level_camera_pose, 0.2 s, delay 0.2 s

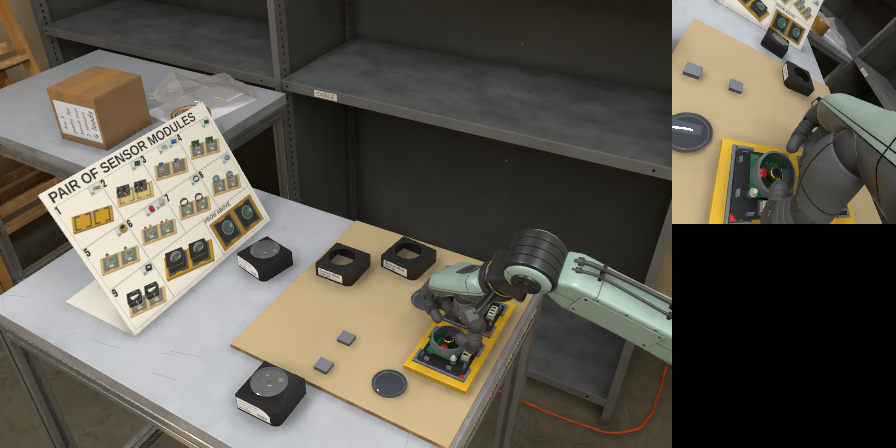R 163 765 758, -1 100 2, -52 -2 85, 24, tips 22 26 128, 22 87 130, 8 52 89, -14 49 80. Base. Camera 829, -2 58 82, 100 3 0
R541691440499600502448498585024t500500500i500500500m500500500r500500500 B500500500

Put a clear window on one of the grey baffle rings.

R530691433499600502446498584036t496492509i498508509
